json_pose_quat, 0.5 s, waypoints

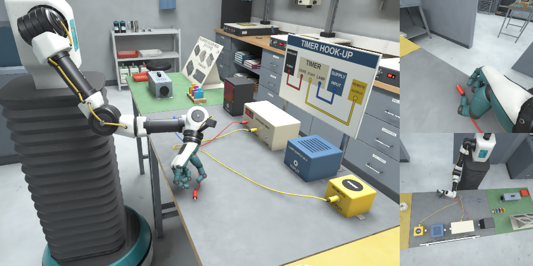R 418 -501 24, 25 -47 -85, -92 -39 -5, 17, tips 17 24 106, 17 69 108, 6 44 74, -10 40 66, -21 39 60. Base. Camera 268 -1165 567, 22 86 -46, 97 -24 1
{"arm": {"position": [0.418, -0.501, 0.024], "rotation": [0.131, 0.797, -0.536, 0.244], "gripper": 0.017, "thumb": [0.017, 0.024, 0.106], "index": [0.017, 0.069, 0.108], "middle": [0.006, 0.044, 0.074], "ring": [-0.010, 0.040, 0.066], "little": [-0.021, 0.039, 0.060]}, "base": [0.000, 0.000, 0.000]}

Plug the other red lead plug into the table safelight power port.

{"arm": {"position": [0.418, -0.518, 0.001], "rotation": [0.137, 0.778, -0.585, 0.183], "gripper": 0.010, "thumb": [0.017, 0.029, 0.106], "index": [0.017, 0.064, 0.108], "middle": [0.006, 0.044, 0.075]}, "base": [0.000, 0.000, -0.001]}
